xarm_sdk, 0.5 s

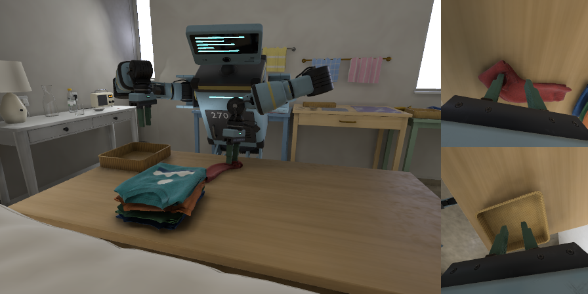R 517 -244 174, 0 -1 -100, 100 -10 0, 28. L 476 110 38, 18 -4 -98, 96 -20 18, 45. Base. Camera 1383 343 354, -92 -28 -27, -29 96 0
right.set_servo_cartesian([516.7, -244.4, 173.7, 179.9, 0.5, 84.4])
right.set_gripper_position(218)
left.set_servo_cartesian([476.1, 110.2, 38.2, 169.4, 0.0, 78.3])
left.set_gripper_position(344)
base.move(0.0, 0.0, 0.0)

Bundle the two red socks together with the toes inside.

right.set_servo_cartesian([516.8, -244.3, 173.6, 179.9, 0.5, 84.4])
left.set_servo_cartesian([476.9, 118.0, 38.2, 170.7, 0.0, 98.6])
